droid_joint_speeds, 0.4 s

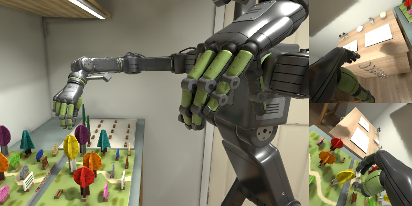R joints 83 53 -83 91 105 -50 -36, 548 -176 1028, 14 8 -99, 41 90 14, 26, tips 15 26 124, 23 67 125, 6 67 125, -10 40 66, -21 39 59. L joints 98 88 -59 126 -89 93 -143, 359 360 1204, 0 0 -100, -100 0 0, 96, tips 15 12 123, 21 -106 124, 4 -106 125, -13 -107 122, -28 -104 102. Torso joints 469. Base. Camera 553 587 1282, -36 -90 -24, -93 37 2

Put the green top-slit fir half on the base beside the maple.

[0.24, 0.00, -0.36, 0.00, 0.19, 0.16, -0.07, 0.73, 0.000, 0.000, 0.000, 0.000, 0.000, 0.000, 0.000, 0.000, 0.000, 0.000, 0.000, 0.000, 0.000, 0.000, 0.000, -0.01, 0.01, -0.01, 0.01, 0.00, -0.01, 0.00, 0.00, 0.000, 0.000, 0.000, 0.000, 0.000, 0.000, 0.000, 0.000, 0.000, 0.000, 0.000, 0.000, 0.000, 0.000, 0.000, 0.003, 0.000, 0.000, 0.000]
